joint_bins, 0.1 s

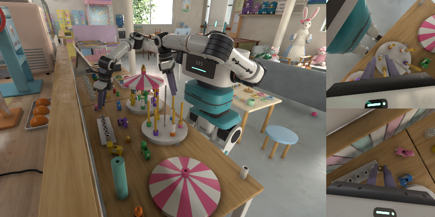R joints 112 34 -125 77 -82 72 -95, 599 -303 88, 18 -19 -96, -73 -69 0, 20. L joints 116 2 -91 94 -53 98 -134, 291 -22 205, -18 19 -97, 72 69 0, 36. Torso joints 299. Base. Camera 826 596 549, -53 -70 -48, -81 59 2

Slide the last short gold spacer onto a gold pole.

132 125 131 135 129 132 137 0 128 140 128 137 129 130 131 94 128 128 128 128
